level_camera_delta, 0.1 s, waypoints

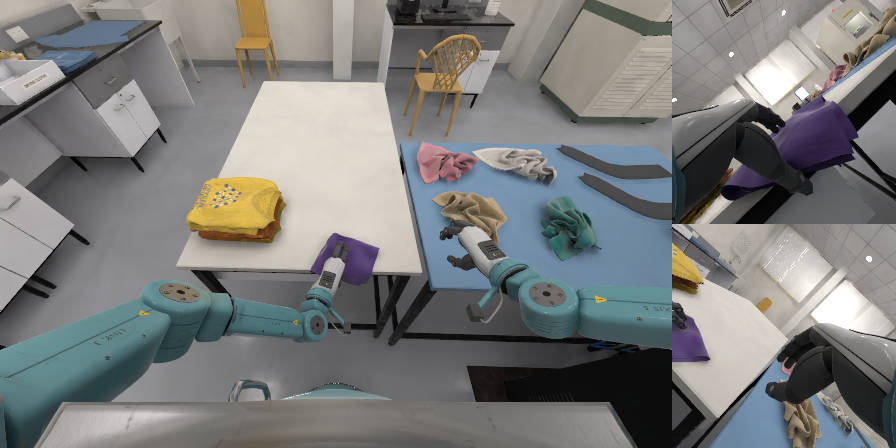R 262 486 312, -11 87 49, -18 -50 85, 36, tips 15 21 124, 21 72 125, 4 72 125. L 15 652 360, 21 72 66, -22 69 -69, 90, tips 15 6 124, 21 -99 125, 4 -99 125. Base. Head 0 52. Camera 1448, 0 79 62, 100 0 0

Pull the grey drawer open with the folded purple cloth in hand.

R500501500500500500501t500500500i500500500m500500500 L499500498500500500493t500495500i500506500m500506500 B501500500 E500500
